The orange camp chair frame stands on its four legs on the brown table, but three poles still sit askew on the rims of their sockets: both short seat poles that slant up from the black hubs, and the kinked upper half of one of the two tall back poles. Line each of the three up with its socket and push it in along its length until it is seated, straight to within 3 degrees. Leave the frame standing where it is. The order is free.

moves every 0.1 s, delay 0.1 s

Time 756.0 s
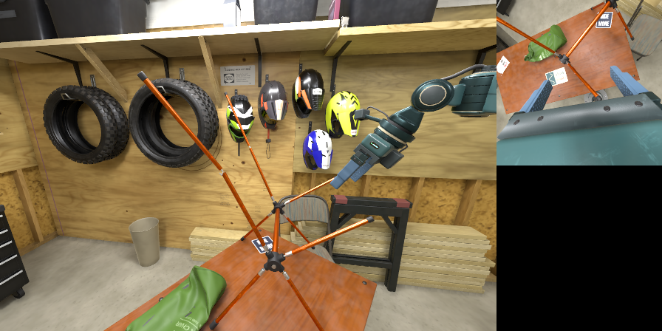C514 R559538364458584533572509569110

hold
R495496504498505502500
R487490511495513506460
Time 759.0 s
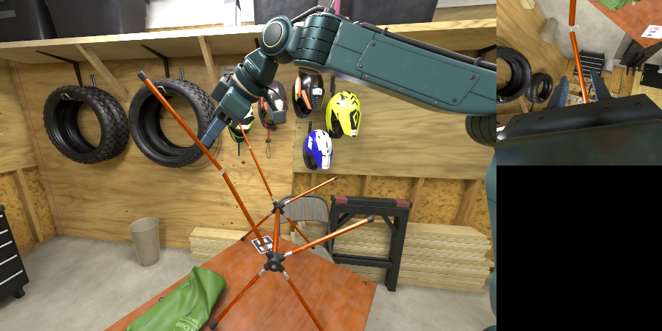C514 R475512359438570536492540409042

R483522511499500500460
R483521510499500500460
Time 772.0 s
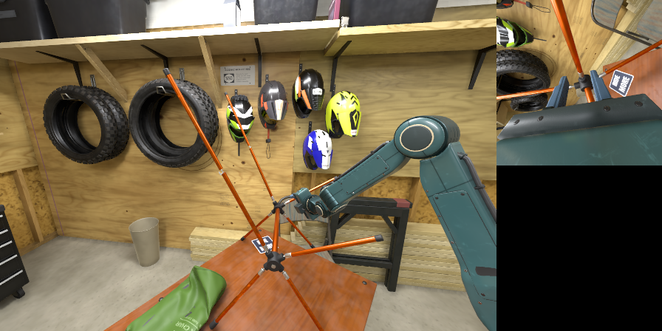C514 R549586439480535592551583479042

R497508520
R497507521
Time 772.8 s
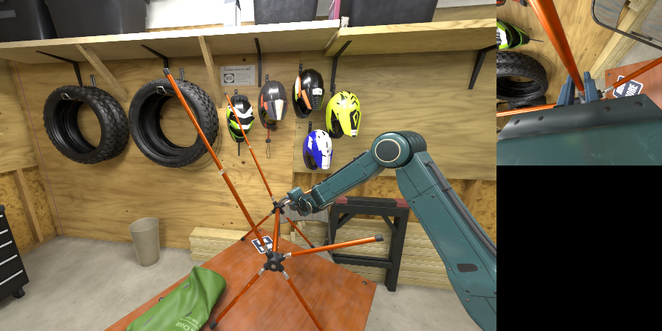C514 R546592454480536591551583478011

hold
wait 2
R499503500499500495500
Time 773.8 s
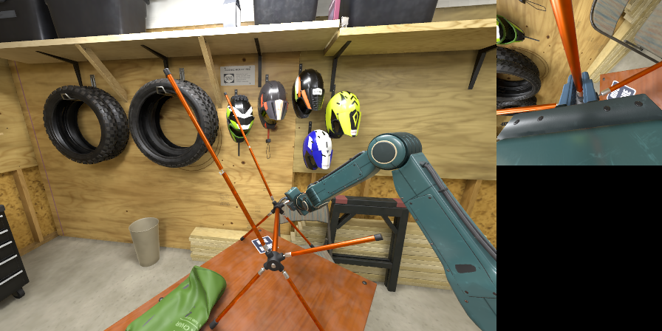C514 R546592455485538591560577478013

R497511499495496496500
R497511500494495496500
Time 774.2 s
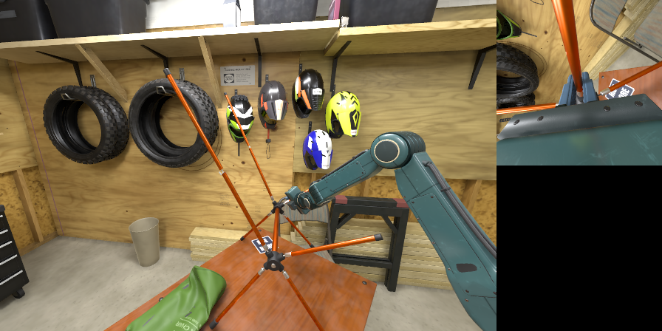C514 R545593455481541589562576478013

R497511499494493497500
R497512499494493497500
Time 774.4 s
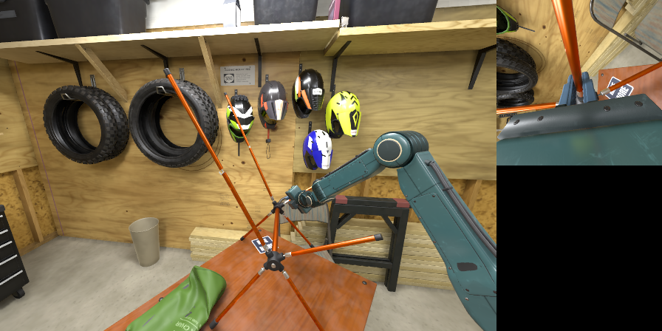C514 R545593456477543587562575479013

R497511499494493497500
R498511499494494496500
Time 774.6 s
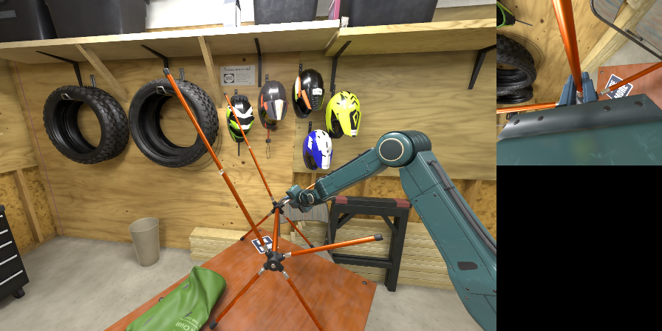C514 R545594456472546584563575479013

R497509498496494496500
R498507498
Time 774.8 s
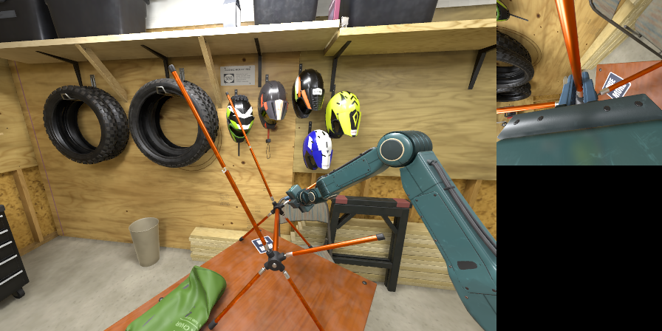C514 R545594456471548583564574479013

R499507498498497497500
hold
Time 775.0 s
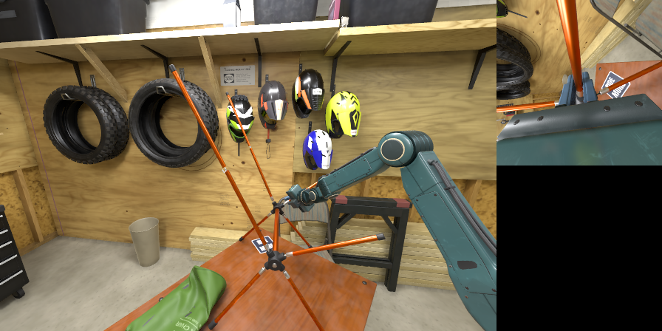C514 R544594456470548582564574480014

hold
R498504498498498500500
R498501498497497503528
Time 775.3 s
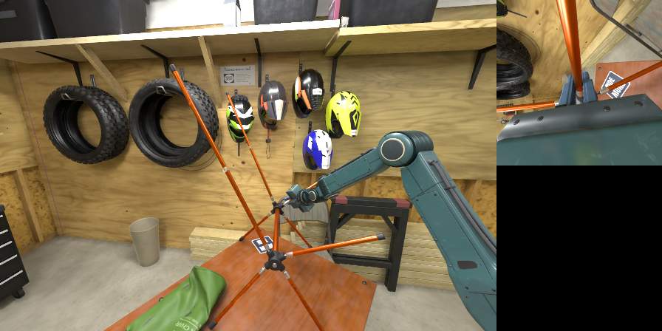C514 R545594456470549582564574480014

R499499499497498506500
R500497500498498506500
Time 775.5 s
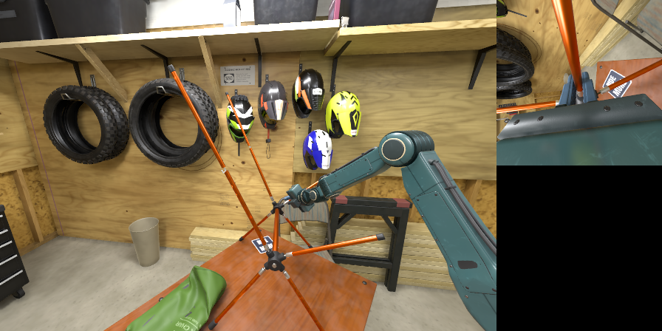C514 R544594456466549581561577479013

R501497500499499504500
R501498500500499501500
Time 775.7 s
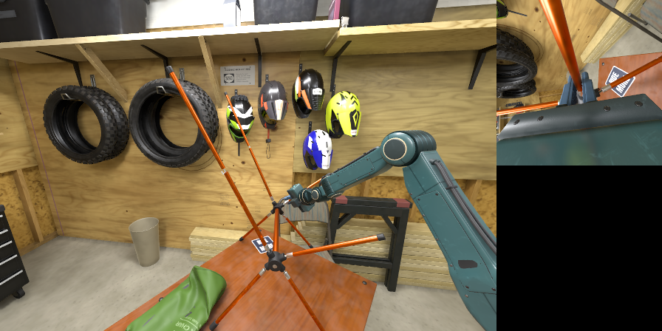C514 R544594456464548580557579478012

hold
R500500500
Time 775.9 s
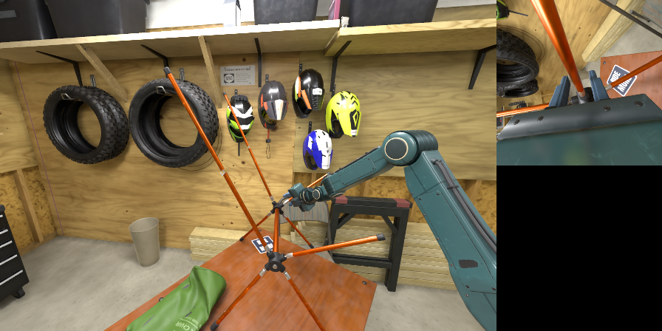C514 R544593456463548580557580479042

hold
hold
hold
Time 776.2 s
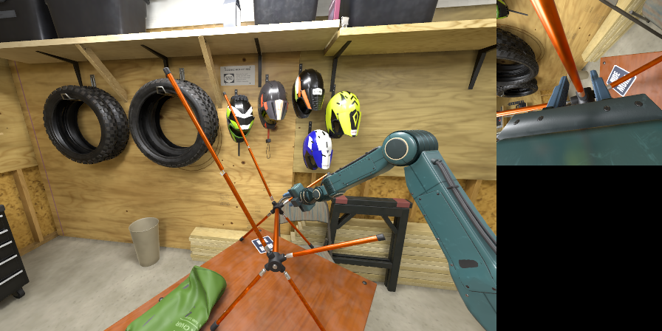C514 R544593456463548580557579479042

R504495491
R508489481
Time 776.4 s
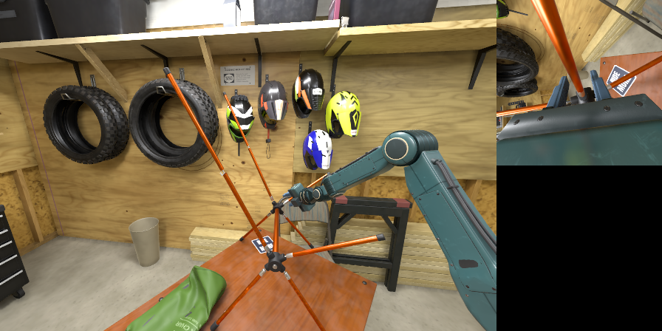C514 R545593455463548580557579479042

R512481473499500500500
R513476472498500499540
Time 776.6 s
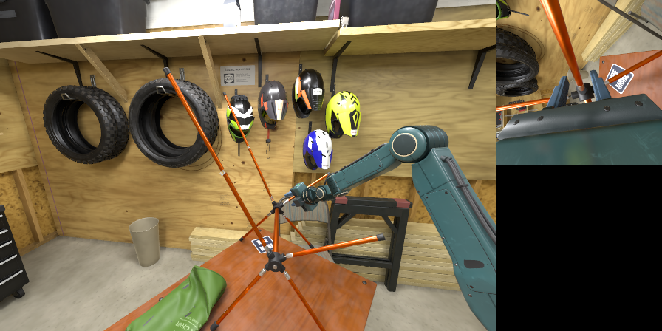C514 R546590451463548580557579479042

R512469475494499497540
R509464480490499495540
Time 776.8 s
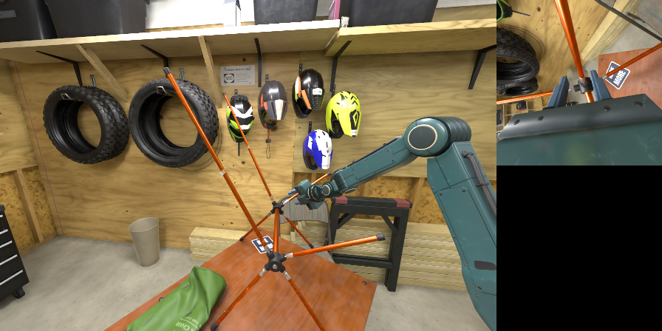C514 R549585445463550579558578477042

R507459484488499494540
R506458486487500494540
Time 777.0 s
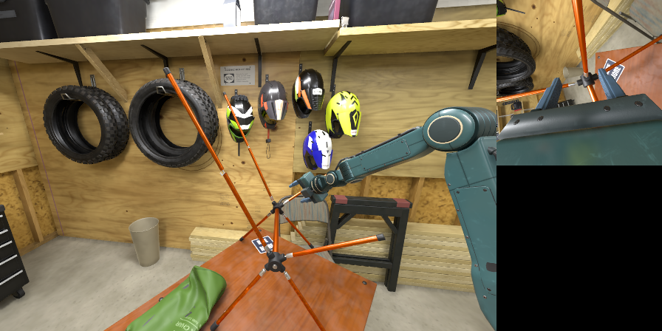C514 R551577441465557574561574472080

R507459484487500494522
R508461482488501495500
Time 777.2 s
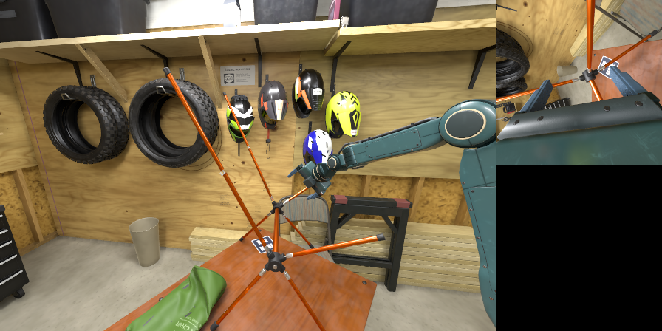C514 R553566438468567567565567464110

R507469484491501496500
R505479488494501497500
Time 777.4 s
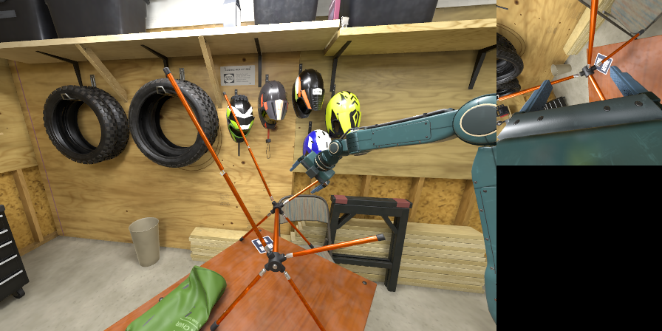C514 R554561435470571564566564460110

R504488492496500498500
R502492495
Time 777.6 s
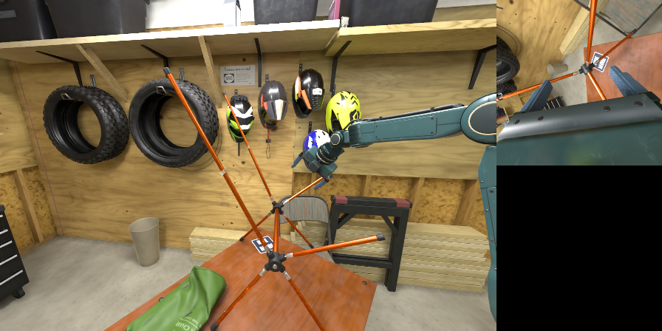C514 R555557433472574561567561457110

R501495498
hold
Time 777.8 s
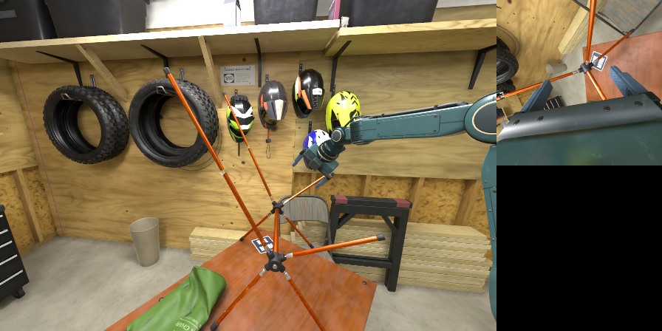C514 R555555432472575560567560457110

hold
hold
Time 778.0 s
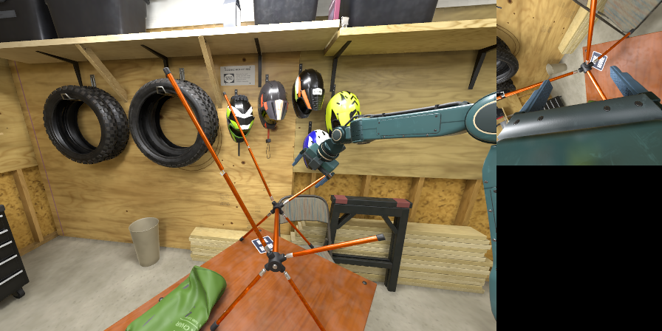C514 R555555432472575560567560457110

hold
hold
